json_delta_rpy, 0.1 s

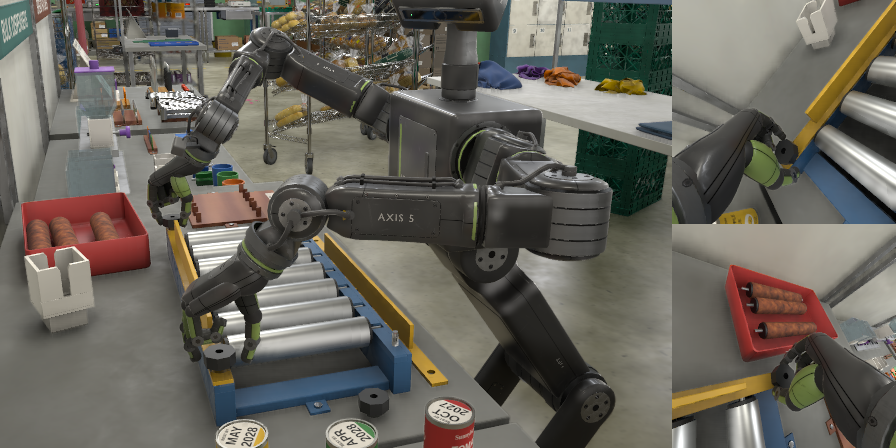R 528 -195 1022, 0 1 -100, 78 -63 0, 18, tips 12 23 124, 17 69 125, 6 45 63, -10 42 56, -22 41 51. L 520 360 1024, 0 0 -100, -94 35 0, 32, tips 15 -15 124, 15 -79 126, 6 -44 74, -10 -40 66, -22 -39 60. Base. Camera 623 1147 1457, -29 -90 -32, -95 31 0

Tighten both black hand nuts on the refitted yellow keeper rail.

{"right": {"grip": 0.03, "thumb": {"thumb_x": -2.1, "thumb_y": -7.9, "thumb_z": 3.8}, "index": {"index_x": -1.1, "index_y": 6.7, "index_z": 3.7}}, "left": {"position": {"x": 0.2, "y": 0.4, "z": -0.2}}}
